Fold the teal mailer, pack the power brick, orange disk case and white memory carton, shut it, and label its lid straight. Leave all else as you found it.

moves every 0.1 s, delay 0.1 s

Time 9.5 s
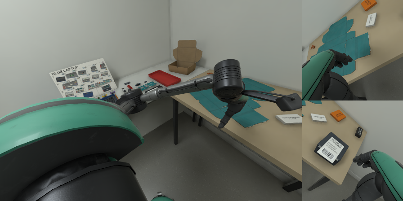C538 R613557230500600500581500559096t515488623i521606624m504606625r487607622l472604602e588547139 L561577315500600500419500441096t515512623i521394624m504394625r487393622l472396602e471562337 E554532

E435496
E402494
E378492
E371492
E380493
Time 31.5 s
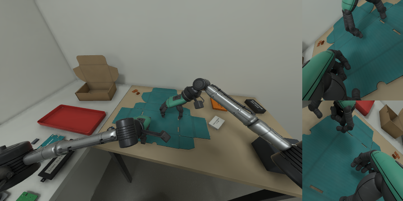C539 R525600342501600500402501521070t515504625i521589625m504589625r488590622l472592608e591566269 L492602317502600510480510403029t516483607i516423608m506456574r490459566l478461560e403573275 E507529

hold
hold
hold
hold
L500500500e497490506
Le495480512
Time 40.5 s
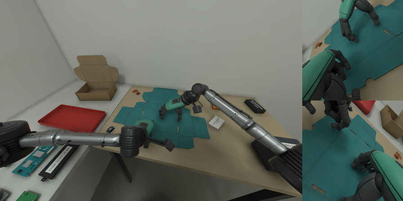C539 R524605343499600502402498521073t515503625i520589625m504592626r488590622l472592608e590569269 L495604315503599511478512403029t516483607i516423608m506456574r490459566l478461560e402559285 E507529

Rm501486500 L501513502
L500515501
Ri501500500 L500513501
L501508502
L502503504
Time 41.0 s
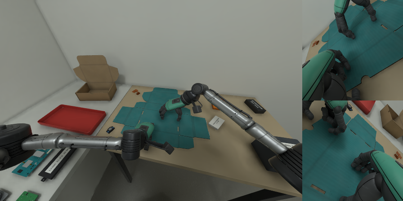C539 R524605343499600502402499521069t515505624i521589625m504588625r488590622l472592608e590569269 L495609315502599511478512403029t516483607i516423608m506456574r490459566l478461560e403561283 E507529

L502502507
Rm500490501 L502502509
L502502510
L502502510
Rm500491500 L501502508
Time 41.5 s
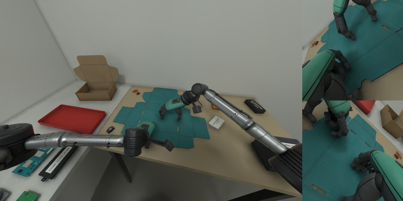C539 R524605343499600502402499521068t515505624i521589625m504588625r488590622l472592608e590569269 L496610318503599511478511403029t516484607i516423608m506456574r490459566l478461560e403561284 E507529

Rt501503500
Rm501494501 Lt500498500
Rm502495501 Lt500498499
Rt501502500m502496501 L501502504501500500500t500497499e500497501
Rt501502501i499500500m502497501 L501500505507501499500
Rm502497501 L500498505513502497500
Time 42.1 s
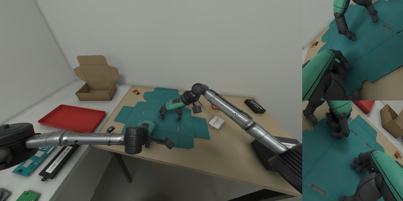C539 R524605343499600502402499521067t515506624i521589625m503586625r488590622l472592608e590569269 L496610319503599511477511403030t516485607i516423608m506456574r490459566l478461560e404561285 E507529

Rm502499501 L500496504516501496500t501497499
Rt501501500m502500501 L500494503517500496500t501496499
Rm502501501 L501493503516500496500
Rt501500500i501500500m501502502 L501492504515500496500t500496498
Rm501503502 L501491504514500496500t500495498e499502498
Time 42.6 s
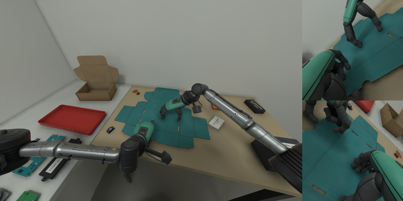C539 R525605343500600502402499521066t515506625i520589625m504585625r488590622l472592608e590569269 L496607319509593536477537410030t516485608i516423608m506456574r490459566l478461560e401563281 E507529

Rm501504502 L501491505512500497500
Rm501505502 L502494506508499498500
Rt501499500m501506502 Lt500495497
Ri500499501m501507502 Lt500494497
Rm501508502
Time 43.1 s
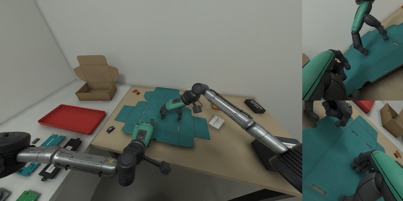C539 R525605343500600502402499521066t515506625i521590625m504585625r488590622l472592608e590569269 L496603319512586550479552417030t516484607i516423608m506456574r490459566l478461560e400564280 E507529

Rt501498500m501509502 Lt501495498
Rm501509501
Rt501497500m501510501 L501499508
Rm501510501 L502496510501501500500
Ri501498500m501510501 L502492511t501497498
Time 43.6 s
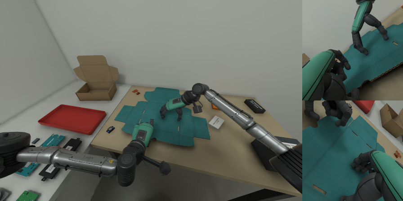C539 R525605343499600502402499522068t515506625i521590626m505587625r488590622l472592608e590569269 L496603319512586550479552417028t516482606i516423608m506456574r490459566l478461560e400564280 E507529

L502489513
Rt501497499i501498499m500509501 L503488515500500500500t501497499
L504488518496500501500
Rm500509501 L504489521492500502500
L505491525490500503500
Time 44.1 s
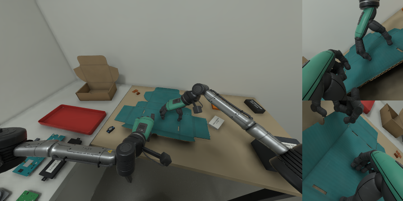C539 R525605343499600502402499522069t515504624i521589625m504589625r488590622l472592608e590569270 L497597322512588546477548415027t516482606i516423608m506456574r490459566l478461560e400561282 E507529

Rt501498500 L506494527488500503500t501499500
L506501528487499504500e511488514
Ri500500501m500509502 L506508528486499504500t502502501
L505514527486500504500t502503501
Rt501497501 L504520524487500503500t502505502
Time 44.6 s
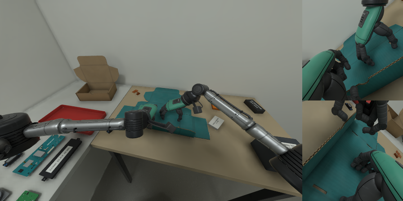C539 R525605343499600502402499521070t515504624i521589625m504589625r488590622l472592608e590569270 L500593333506597525475526407023t515477604i516423608m506456574r490459566l478461560e404555289 E507529

Rt500500501 L504522521492500502500t503508503
Rt499501500 L503522518496500501500t503512503
Rt499502500 L503515517t502510502
Rm499509501 L503508515
Ri499500500 L502509513t500502500
